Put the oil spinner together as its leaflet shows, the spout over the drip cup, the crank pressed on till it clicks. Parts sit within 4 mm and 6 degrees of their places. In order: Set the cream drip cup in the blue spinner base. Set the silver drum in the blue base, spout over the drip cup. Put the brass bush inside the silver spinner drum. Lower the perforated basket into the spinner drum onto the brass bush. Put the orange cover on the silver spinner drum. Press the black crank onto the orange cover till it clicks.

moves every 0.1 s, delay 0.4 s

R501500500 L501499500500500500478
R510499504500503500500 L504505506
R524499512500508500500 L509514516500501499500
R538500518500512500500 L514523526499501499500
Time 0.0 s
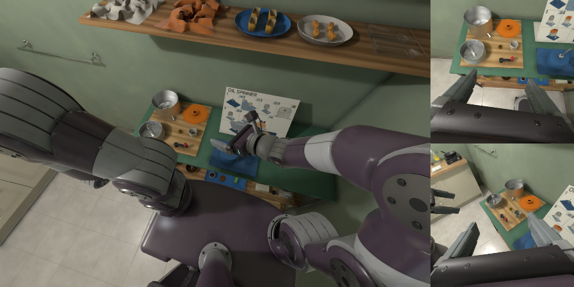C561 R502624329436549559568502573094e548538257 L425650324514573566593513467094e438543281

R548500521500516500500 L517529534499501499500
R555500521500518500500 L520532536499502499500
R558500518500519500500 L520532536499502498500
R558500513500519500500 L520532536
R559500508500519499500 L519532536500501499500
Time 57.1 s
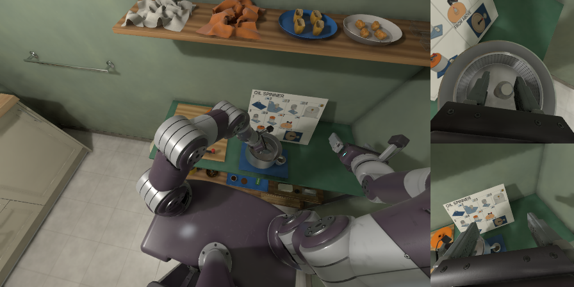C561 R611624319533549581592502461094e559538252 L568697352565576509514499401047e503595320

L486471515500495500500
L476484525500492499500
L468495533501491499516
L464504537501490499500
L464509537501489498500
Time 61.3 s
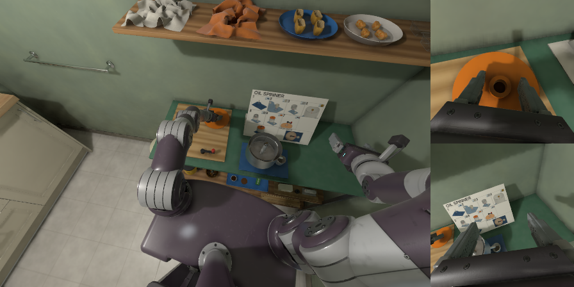C561 R611624319533549581592502461094e559538251 L501724431545567559580499440063e468639347

L500499499500500500460
L500499499500500500460
L500499499500500500460
L500499499500500500490
L500499499500500500490
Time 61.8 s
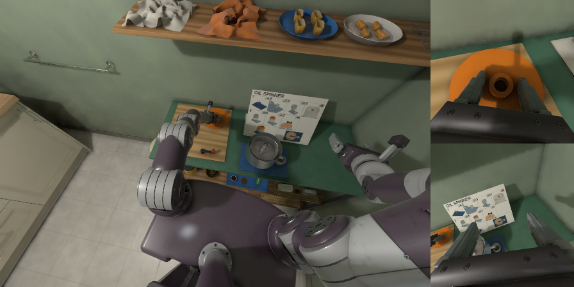C561 R611624319533549581592502461094e559538251 L500726431545567560580499440063e468640347

L500499499500500500490
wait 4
L500484498
L503468495500501500500
L510456488500505500500
L517454479500509500500
L522455473500511500500
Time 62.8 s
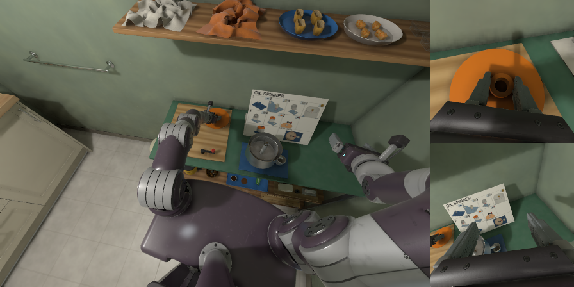C561 R611624319533549581592502461094e559538251 L500726431545567559580499440043e468637347

L526457469499512500500
L528462466499512500500
L529465465500512500500
L531467463499512499500
L532468462499512499500
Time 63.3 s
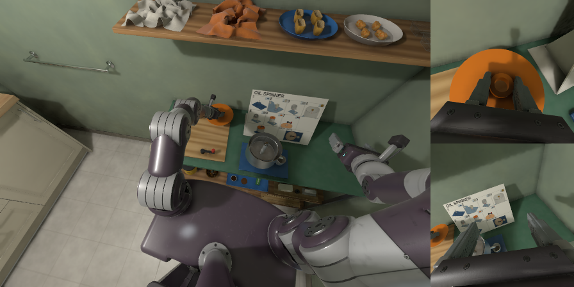C561 R611624319533549581592502461094e559538251 L508703421551567554572500431043e471611344

L532471461499512500500
L532473460500512500500
L533475458500512499500
L534477457499512499500
L534481457499512500500
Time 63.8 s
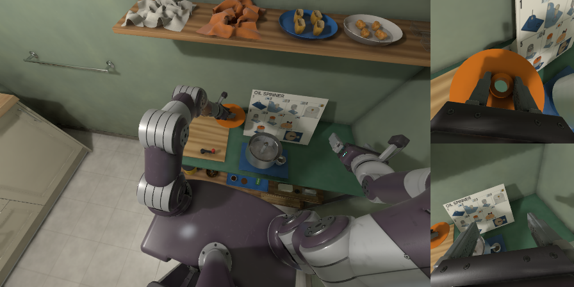C561 R611624319533549581592502461094e559538252 L522687404561567543558500419043e476595337

L534484457500512500500
L535487455500512500500
L535491454499512500500
L535497454499512499500
L533502457500511499500
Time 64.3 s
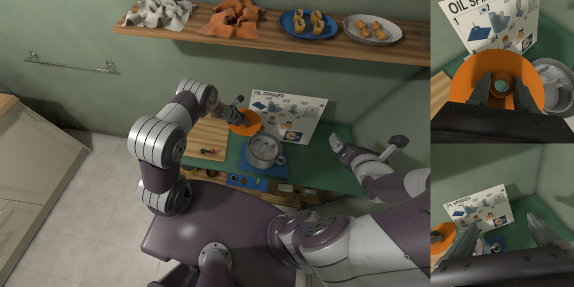C561 R611624319533549581592502461094e559538252 L542675379568567528538500408043e485580325

L525506466500509500500
L517507476500506500500
L508504487499503499500
hold
L499499499500501500500
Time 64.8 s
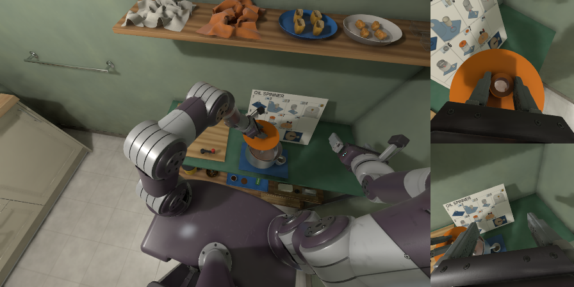C561 R611624319533549581592502461094e559538252 L560673356573567514519500402043e493579317

hold
hold
hold
hold
L498499499
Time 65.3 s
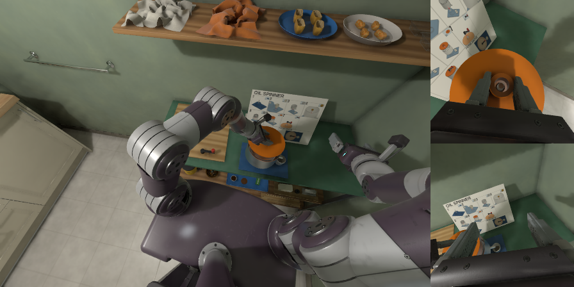C561 R611624319533549581592502461094e559538252 L564675352573567510514499401043e495580317

hold
L498498499
hold
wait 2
L502508499
L504516499
